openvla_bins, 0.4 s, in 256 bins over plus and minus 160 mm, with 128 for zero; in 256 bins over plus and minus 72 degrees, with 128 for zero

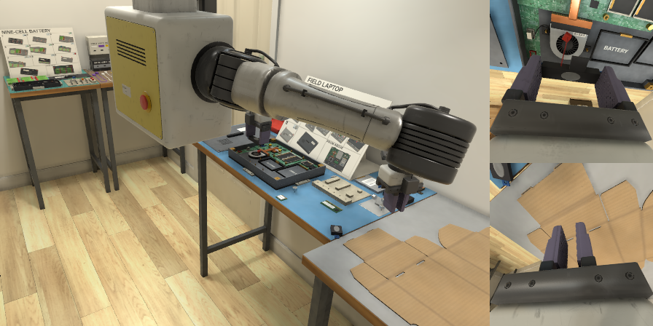R 374 104 957, -3 90 44, 97 -7 22, 15. L 45 -97 1398, -4 90 44, 55 38 -74, 75. Base. Camera 624, 3 -90 -44

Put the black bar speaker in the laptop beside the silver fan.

128 128 128 128 128 128 42 114 135 129 128 128 128 191 128 128 128
